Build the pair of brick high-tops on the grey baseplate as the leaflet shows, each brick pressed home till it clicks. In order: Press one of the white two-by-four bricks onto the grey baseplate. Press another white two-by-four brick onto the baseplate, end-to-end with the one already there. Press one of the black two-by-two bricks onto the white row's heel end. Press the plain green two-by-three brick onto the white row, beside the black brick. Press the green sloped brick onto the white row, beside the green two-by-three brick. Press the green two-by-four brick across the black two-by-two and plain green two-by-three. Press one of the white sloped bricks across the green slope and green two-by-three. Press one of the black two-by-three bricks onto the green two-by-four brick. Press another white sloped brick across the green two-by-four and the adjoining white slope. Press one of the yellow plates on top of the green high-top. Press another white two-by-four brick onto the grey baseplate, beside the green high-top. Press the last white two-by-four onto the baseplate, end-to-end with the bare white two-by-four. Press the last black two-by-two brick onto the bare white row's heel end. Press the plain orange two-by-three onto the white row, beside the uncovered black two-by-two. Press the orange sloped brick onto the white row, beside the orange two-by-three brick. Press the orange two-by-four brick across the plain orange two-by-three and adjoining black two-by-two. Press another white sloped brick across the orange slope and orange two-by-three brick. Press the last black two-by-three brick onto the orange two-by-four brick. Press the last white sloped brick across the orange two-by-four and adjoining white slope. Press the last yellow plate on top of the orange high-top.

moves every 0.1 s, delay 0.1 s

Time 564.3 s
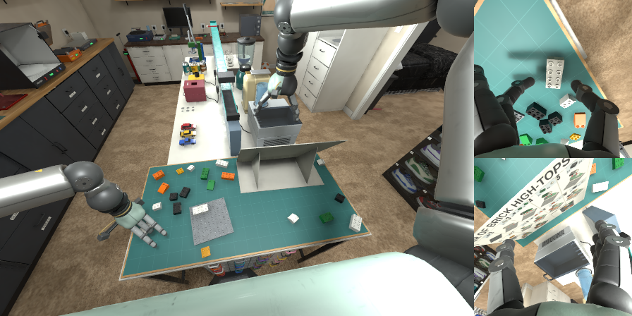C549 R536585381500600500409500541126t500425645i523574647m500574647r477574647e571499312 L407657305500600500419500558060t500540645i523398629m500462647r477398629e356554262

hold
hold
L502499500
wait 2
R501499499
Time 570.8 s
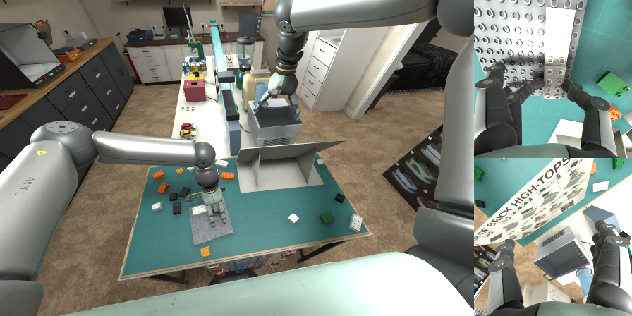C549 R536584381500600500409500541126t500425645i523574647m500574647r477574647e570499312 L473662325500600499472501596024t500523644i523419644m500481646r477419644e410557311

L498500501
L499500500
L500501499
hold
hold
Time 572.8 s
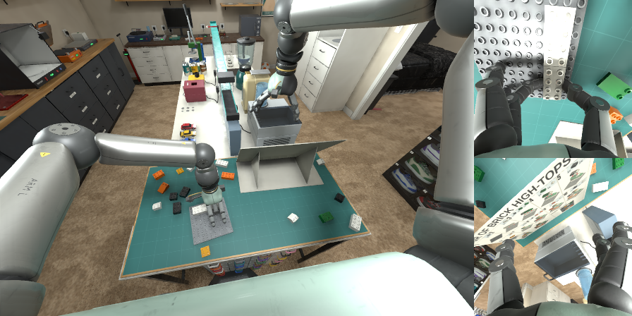C549 R536584381500600501409500541126t500424645i523596634m500574647r477596634e570499313 L473664327500600500472500596024t500522643i523419644m500480645r477419644e410558312

hold
R502502491t500504500m500497500 L500507498t500484495m500525491
R506505479t500507500m500493500 L500504498t500500499m500501500
R513508465t500510500m500490500 L500502498t500501500m500500501
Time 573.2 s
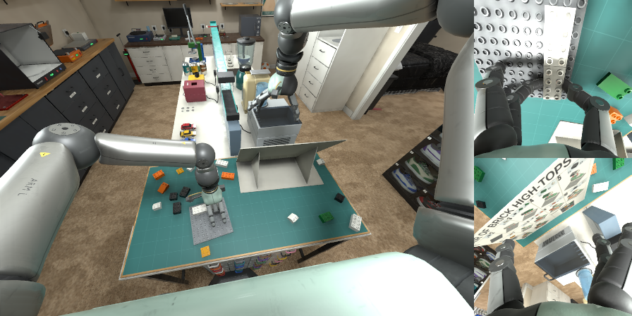C549 R536584381500600501409500541126t500424645i523602629m500574647r477602629e571499313 L473664327500600500472500596024t500522643i523419644m500480645r477419644e410558312

R518511454t500511500m500490500 L500500498
R523513449t500510500m500490500e546501481 Lt500501500m500501499
R527515448499499500500t500508500m500489500e545504478 L500499498t500501500m500500499
R531519450499495500500t500506499m500489499e544509477 L500498498t500505500i500499499m500496499r500499499
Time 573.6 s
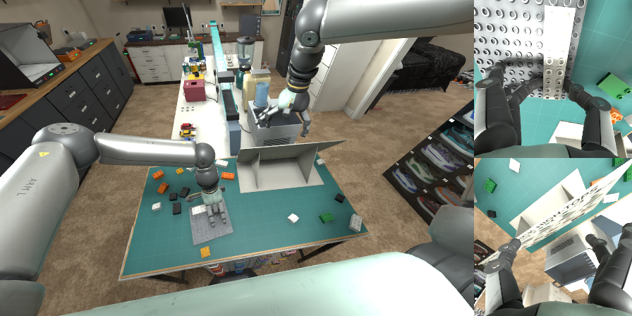C549 R543590361500600501409500541106t500437646i523602629m500561647r477602629e590499304 L473664326500600499472501596029t500524644i523419644m500478646r477419644e410558311

R534522454499489500500t500505499m500489499e544517478 L499496499t500510501i500489493m500490501r500489493
R537526461499482500500t500506500m500489500e545528481 L499489499t500516501i500486492m500486501r500486492
R539532467499477500500t500507500m500489500e541533482 L495483499t500513501i500487492m500487501r500487492
R539537474499476499500t500508500m500494501e536536484 L478482498t500507500i500487491r500487491
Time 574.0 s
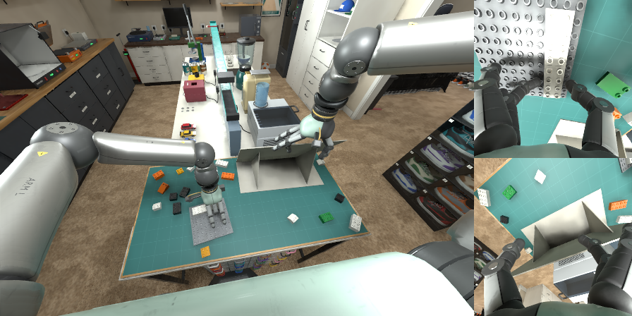C549 R558600342500600501403499525087t500443645i523602629m500548646r477602629e611507293 L473662326500600499472501596044t500532644i523412640m500470646r477412640e409557312

R538539479500476499500t500509500m500495500e533542484 L459485496t500503500m500496500
R538541483500477499500t500509500m500496500e531545482 L447490494i500493494r500493494
R539540487500477500500t500509500e527547479 L444494493500500500500
R541541491500477500500t500504500m500499500e522547478 L443495494
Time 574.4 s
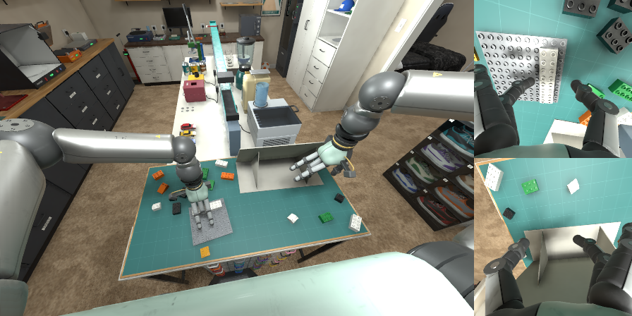C549 R575618332500600501401500489071t500452645i523602629m500541647r477602629e627526283 L457655325500600499472501596059t500539645i523400631m500462646r477400631e394551306

R543542495500478499500t500505499i500498502m500487498r500498502e518546479 L444496495
R543543498500478499500t500499500i500501500m500499500r500501500e512537482 L443497495
R542542500500478499500t500502500e508525485 L444499494501500500500
R540541503501478499500t500503500e505518490 L442501494e468497464
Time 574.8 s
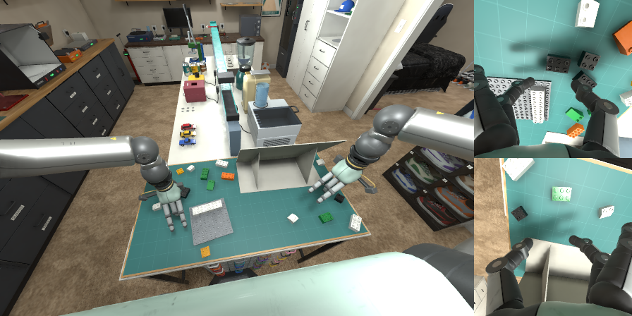C549 R594637330499600500410499457058t500457645i523602630m500533646r477602630e635546273 L433654324500600499472501596060t500540645i523398629m500462646r477398629e376548292

R536537505501480500500e502510496 L442501495e473496466
R529531505501484500500e500507500 L442502494e476499467
R521523504501488500500 L444504494e480501467
R512513502501493499500 L446505495
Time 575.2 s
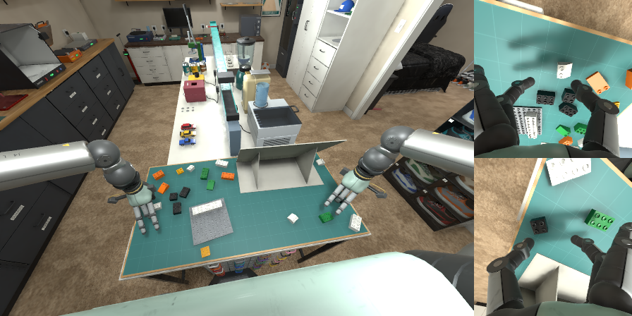C549 R611653331500600500427499432061t500459645i523601630m500538647r477601630e637551269 L407654322500600500472500596060t500540645i523398629m500462646r477398629e362547275

R505505501501496499500 L448505495
R501501500 L458505495
L469504496
L482502497
